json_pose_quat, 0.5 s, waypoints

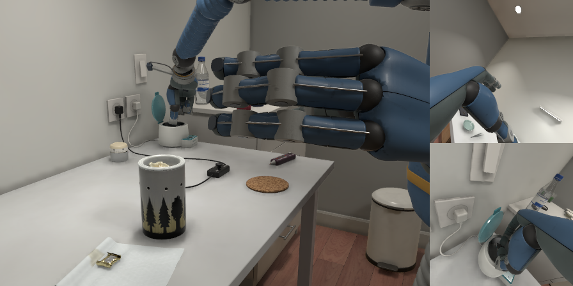R 467 -1065 87, 13 -4 -99, -35 -94 -1, 0, tips 29 56 176, 33 91 179, 11 70 107, -18 67 95. L 590 45 353, 62 -77 -15, -75 -53 -38, 154, tips 26 17 196, 37 -167 199, 7 -168 200, -22 -169 194. Camera 801 468 429, -30 -92 -26, -95 31 0
{"right": {"position": [0.467, -1.065, 0.087], "rotation": [0.007, 0.982, -0.177, 0.066], "gripper": 0.000, "thumb": [0.029, 0.056, 0.176], "index": [0.033, 0.091, 0.179], "middle": [0.011, 0.070, 0.107], "ring": [-0.018, 0.067, 0.095]}, "left": {"position": [0.590, 0.045, 0.353], "rotation": [0.158, 0.608, -0.456, 0.631], "gripper": 0.154, "thumb": [0.026, 0.017, 0.196], "index": [0.037, -0.167, 0.199], "middle": [0.007, -0.168, 0.200], "ring": [-0.022, -0.169, 0.194]}}

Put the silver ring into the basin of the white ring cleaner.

{"right": {"position": [0.467, -1.067, 0.082], "rotation": [0.013, 0.982, -0.174, 0.069], "gripper": 0.005, "thumb": [0.029, 0.053, 0.176], "index": [0.032, 0.096, 0.179], "middle": [0.011, 0.070, 0.109], "ring": [-0.018, 0.066, 0.098]}, "left": {"rotation": [0.159, 0.607, -0.455, 0.632]}}
